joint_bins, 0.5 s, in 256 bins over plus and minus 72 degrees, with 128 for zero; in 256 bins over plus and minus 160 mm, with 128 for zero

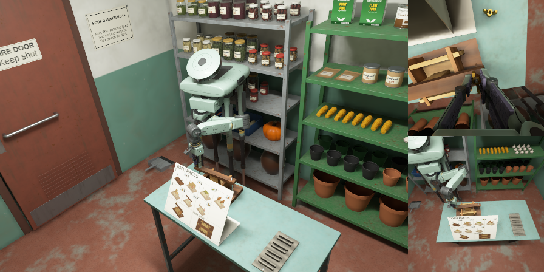R joints -84 106 71 113 68 100 -11, 605 171 963, 0 1 -100, -40 -92 0, 17. Torso joints 606. Base. Camera 1846 1038 2105, -71 -46 -53, -49 87 -10

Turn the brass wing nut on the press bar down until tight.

129 127 128 127 128 129 235 0 129 128 128 128
